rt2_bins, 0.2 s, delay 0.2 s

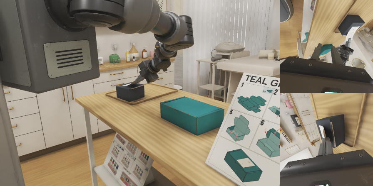R 671 118 1007, 12 80 -58, -8 -58 -81, 0. L 427 273 1076, 36 -61 -71, 88 -4 48, 33. Base. Camera -258 -598 1271, 76 58 -28, 59 -80 -5

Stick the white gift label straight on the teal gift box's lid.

0 130 138 149 128 128 128 254 128 128 128 128 128 128 179 128 128 128
